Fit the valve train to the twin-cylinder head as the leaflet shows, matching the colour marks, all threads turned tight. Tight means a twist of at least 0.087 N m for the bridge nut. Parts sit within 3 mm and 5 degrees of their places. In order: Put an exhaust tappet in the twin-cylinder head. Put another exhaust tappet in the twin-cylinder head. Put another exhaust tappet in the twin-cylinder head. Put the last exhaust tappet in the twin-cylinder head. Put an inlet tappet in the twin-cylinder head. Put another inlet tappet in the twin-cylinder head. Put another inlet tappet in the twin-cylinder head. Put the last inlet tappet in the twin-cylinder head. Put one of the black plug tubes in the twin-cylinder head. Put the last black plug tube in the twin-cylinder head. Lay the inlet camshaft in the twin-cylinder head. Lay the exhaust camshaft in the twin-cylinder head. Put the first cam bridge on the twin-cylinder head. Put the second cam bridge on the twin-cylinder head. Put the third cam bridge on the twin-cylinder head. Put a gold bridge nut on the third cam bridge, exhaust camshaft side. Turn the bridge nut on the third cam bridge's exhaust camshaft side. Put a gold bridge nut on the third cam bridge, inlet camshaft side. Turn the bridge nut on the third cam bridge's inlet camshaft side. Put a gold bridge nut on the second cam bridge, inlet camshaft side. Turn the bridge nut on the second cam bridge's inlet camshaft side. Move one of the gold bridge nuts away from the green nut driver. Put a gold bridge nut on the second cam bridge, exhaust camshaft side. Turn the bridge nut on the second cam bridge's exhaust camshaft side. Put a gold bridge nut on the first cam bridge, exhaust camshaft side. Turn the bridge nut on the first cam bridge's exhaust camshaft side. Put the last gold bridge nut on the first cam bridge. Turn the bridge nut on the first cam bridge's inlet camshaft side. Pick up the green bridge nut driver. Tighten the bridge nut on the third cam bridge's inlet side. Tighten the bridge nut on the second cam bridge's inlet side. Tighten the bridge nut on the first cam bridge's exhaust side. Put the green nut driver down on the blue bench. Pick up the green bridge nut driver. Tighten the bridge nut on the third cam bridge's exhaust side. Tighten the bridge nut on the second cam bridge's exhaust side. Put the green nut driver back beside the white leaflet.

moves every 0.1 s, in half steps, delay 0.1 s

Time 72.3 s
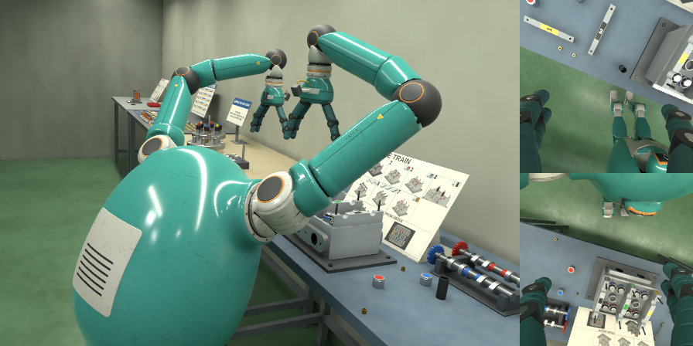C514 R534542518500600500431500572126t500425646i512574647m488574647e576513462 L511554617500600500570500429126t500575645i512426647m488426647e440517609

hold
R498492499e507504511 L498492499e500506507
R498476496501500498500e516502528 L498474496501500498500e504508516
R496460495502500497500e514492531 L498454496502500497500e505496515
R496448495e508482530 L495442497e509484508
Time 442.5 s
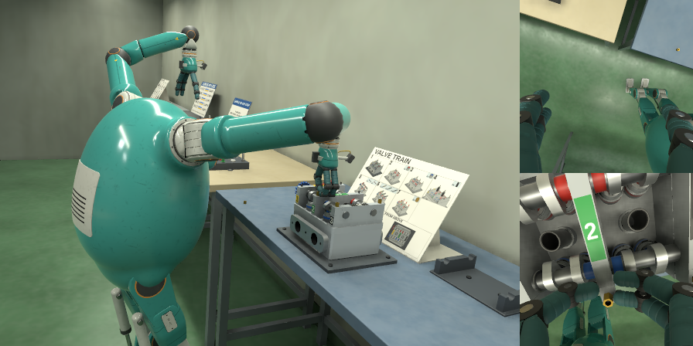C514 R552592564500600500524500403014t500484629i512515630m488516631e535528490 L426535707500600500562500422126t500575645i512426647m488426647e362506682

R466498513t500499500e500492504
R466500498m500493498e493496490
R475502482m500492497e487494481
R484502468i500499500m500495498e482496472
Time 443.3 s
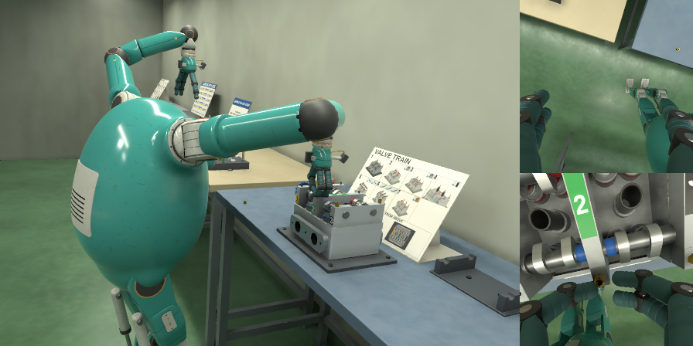C514 R547591560500600501525501403016t500482630i512514631m488514630e533526486 L425535707501600500562500422126t500575645i512426647m488426647e362506682

R535504520t500504499
R516502527
R494498528
R475498522t500500499
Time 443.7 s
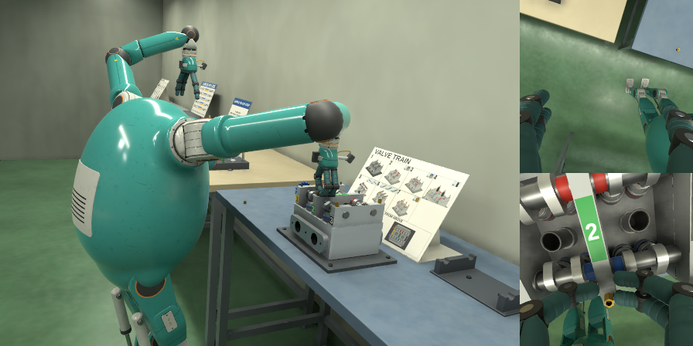C514 R552591564500600500524500403014t500484630i512515631m488516631e535527490 L426535707500600500562500422126t500575645i512426647m488426647e362506682

R466500513t500499500m500497499
R468500499m500493498
R477500483m500492497
R483502470m500495498
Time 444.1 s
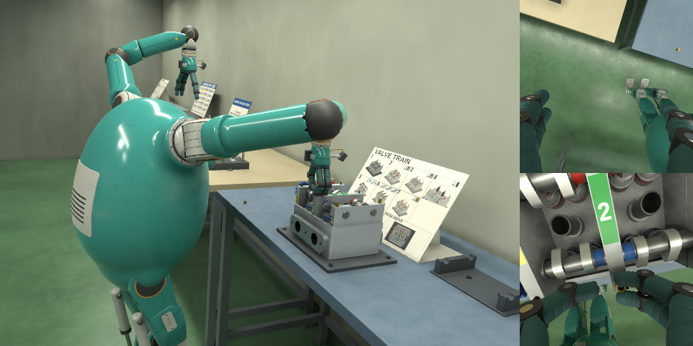C514 R548591565501600501524500403015t500484629i512515631m488516631e536527491 L426535708500600500562500422126t500575645i512426647m488426647e362506682

R491500463m500498499
R502498466m500501500
R520498485i500503501m500502501
R532502506t500502499i500501501
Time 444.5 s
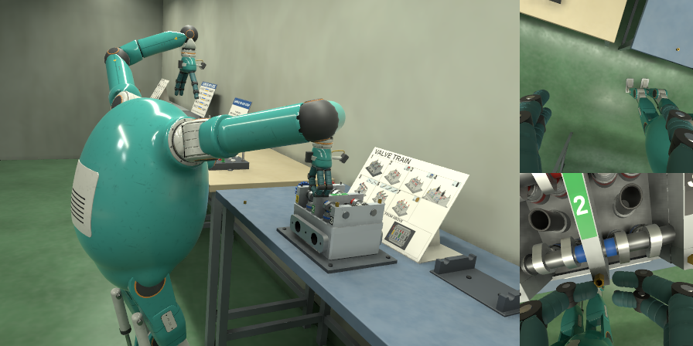C514 R548591560500600501525501403016t500481631i512514630m488514630e533527486 L425535707501600500562500422126t500575645i512426647m488426647e362506682

R533502519t500504498
R516502527t500505498
R493498530t500502499
R474498523
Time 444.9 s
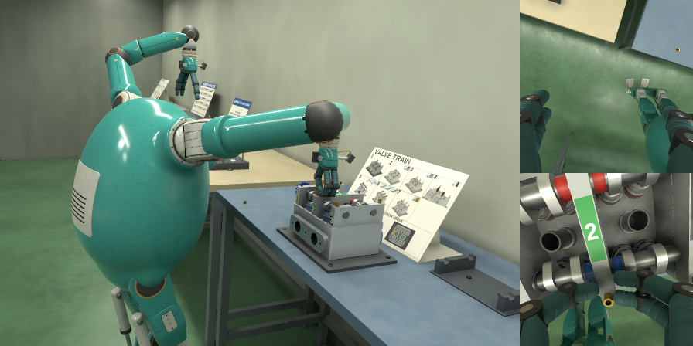C514 R552592564500600500524500403014t500484629i512515631m488516631e535527490 L426535707500600500562500422126t500575645i512426647m488426647e362506682

R466500513t500499501
R468500499m500493497
R477500483m500492497
R483502470i500499499m500495498
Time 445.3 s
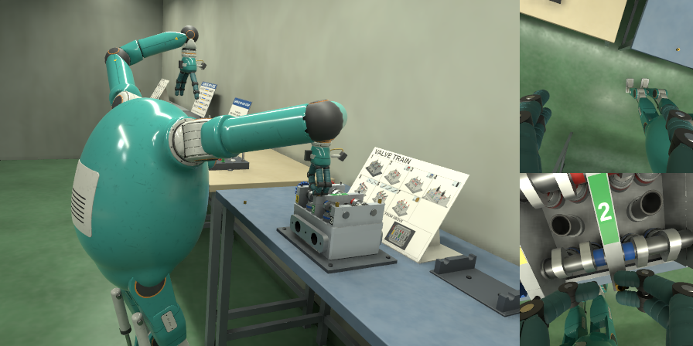C514 R547591565501600501524500403015t500484630i512515631m488516631e536527491 L426535708500600500562500422126t500575645i512426647m488426647e362506682

R491502463m500499499
R502500466m500501500
R519498482i500503501m500502501
R532502506t500501499e506494511
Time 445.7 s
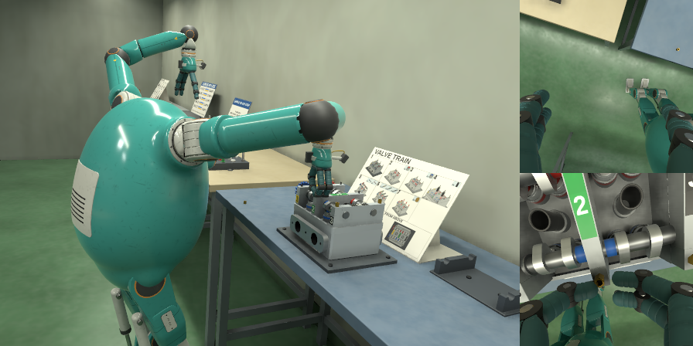C514 R548591560500600501525501403016t500481631i512514630m488514630e533527486 L425535707501600500562500422126t500575645i512426647m488426647e362506682

R533504519t500504497i500501500e513496524
R516500527t500505497
R494500528t500502499
R475496522
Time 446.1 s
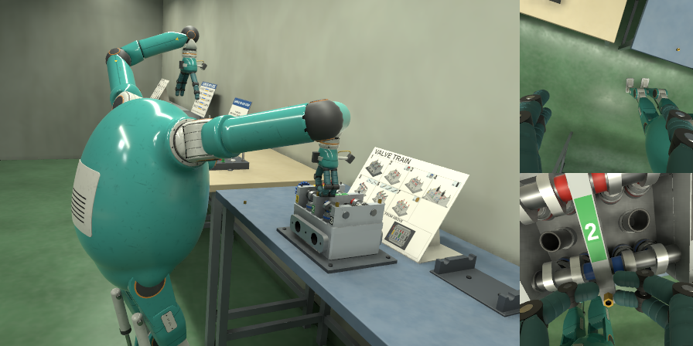C514 R552591564500600500524500403014t500484629i512515630m488516631e535527490 L426535708500600500562500422126t500575645i512426647m488426647e362507683

R466500513t500499501m500497499
R467500500m500493497
R476500485m500492497
R484502468i500499500m500495498
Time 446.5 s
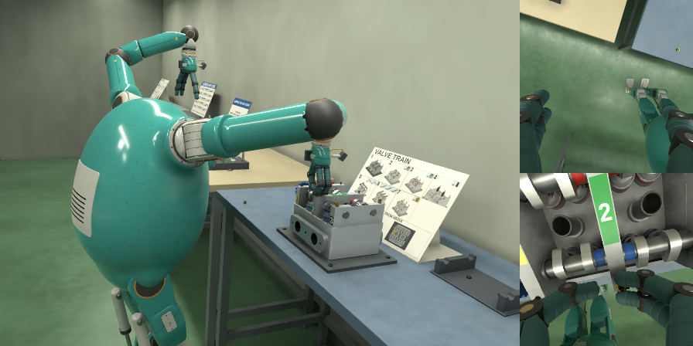C514 R548591566501600501525500403015t500484630i512515630m488516631e536526491 L426535708500600500562500422126t500575645i512426647m488426647e362507682

R491502463m500499500
R503502469m500501500
R525500487m500502501
R534502507t500501499
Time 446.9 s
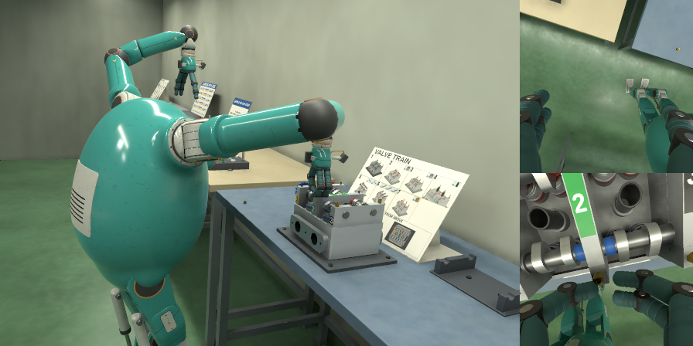C514 R547591559500600500525501403015t500482630i512515630m488514630e532526486 L425535707501600500562500422126t500575645i512426647m488426647e362507683

R540502523
R528502530
R498502530
R474498523
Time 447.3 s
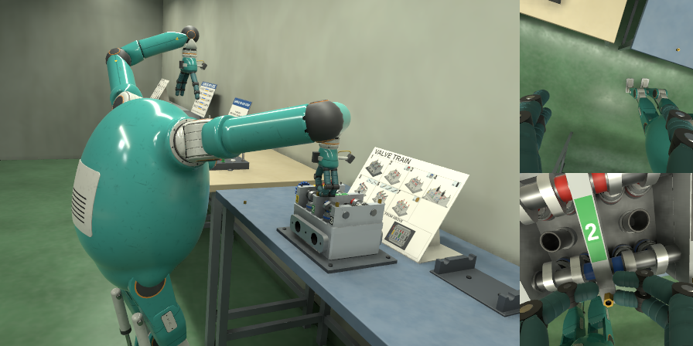C514 R553592564500600500524500403015t500484629i512515630m488516631e535527490 L427535708500600500562500422126t500575645i512426647m488426647e362507683

R464498512
R465500500m500493497
R476500485m500491496
R484504468
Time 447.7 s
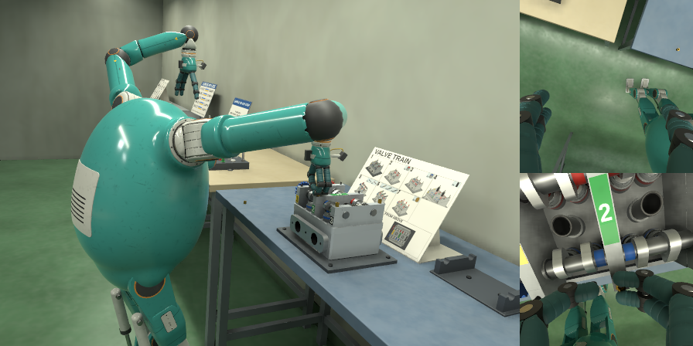C514 R548591566501600501525500403015t500484629i512514630m488516631e536527491 L426535708500600500562500422126t500575645i512426647m488426647e362507682

R489502462i500502501m500497499
R502504468m500501501
R511502476i500507504
R518500490t500501500i500502501m500502501
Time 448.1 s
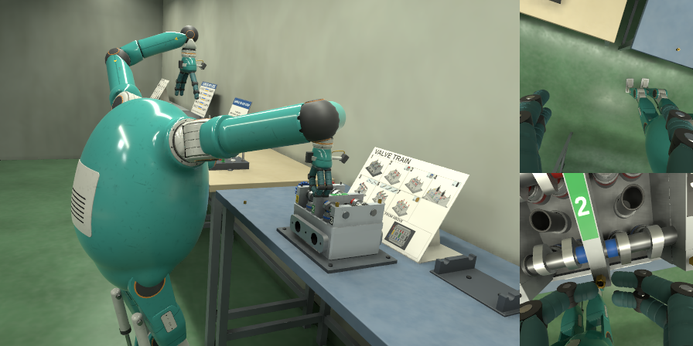C514 R548591560500600501525501403015t500482630i512514630m488513630e533527486 L426535707500600500562500422126t500575645i512426647m488426647e362507683

hold
Rt500505498
Rt500506498
R503500497t500507497
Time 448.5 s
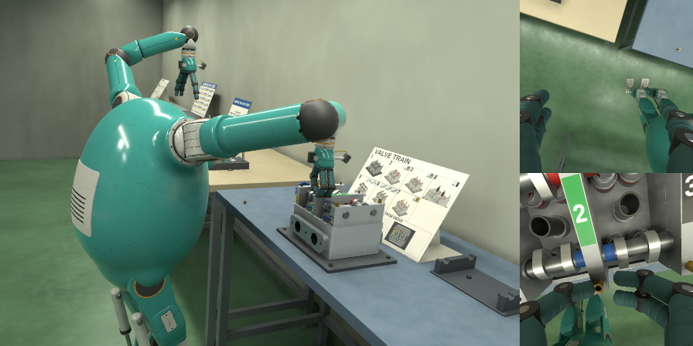C514 R549591560500600500525500403019t500479631i512515631m488515630e533527486 L426535708500600500562500422126t500575645i512426647m488426647e362507683

R498498510t500508497
R495486520t500506496i500502499m500502500
R498448514i500502500
R499426506t500498500m500502500
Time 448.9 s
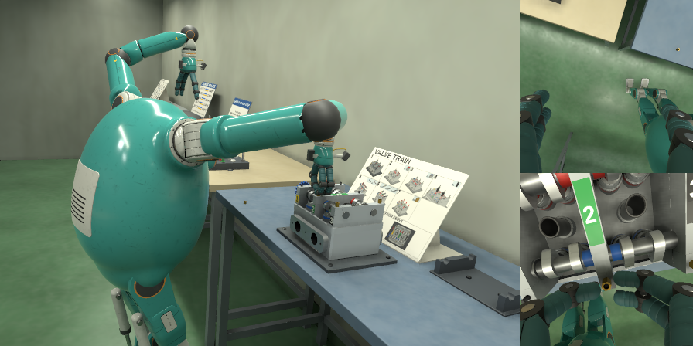C514 R549588563500600500524500403013t500486628i512516630m488515630e534527488 L426535707500600500562500422126t500575645i512426647m488426647e362507683

R500452500t500496501
R498486499t500496502
R500500500
hold
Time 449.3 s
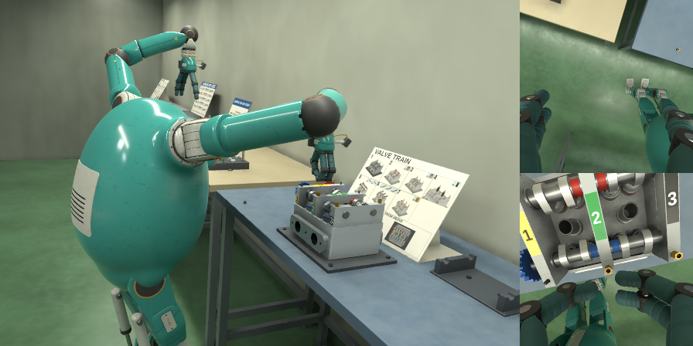C514 R549580563500600500524500403017t500483629i512517631m488517630e534525489 L426535707500600500562500422126t500575645i512426647m488426647e362507683

hold
hold
B502501504
B506504513
B512508526
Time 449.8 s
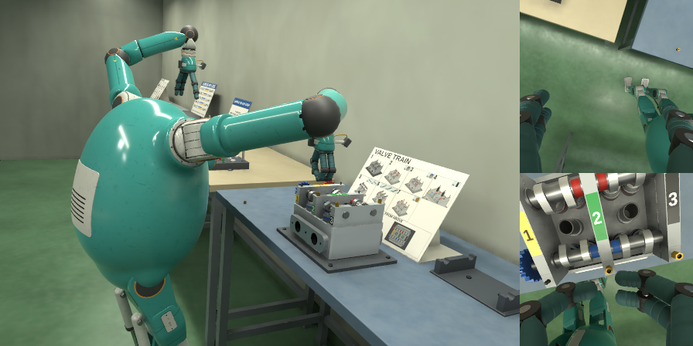C514 R549580564500600500525500403018t500482629i512517631m488517630e534525490 L425535707500600500562500422126t500575645i512426647m488426647e362507683

B518511538
B523514548
B527518557
B530520564
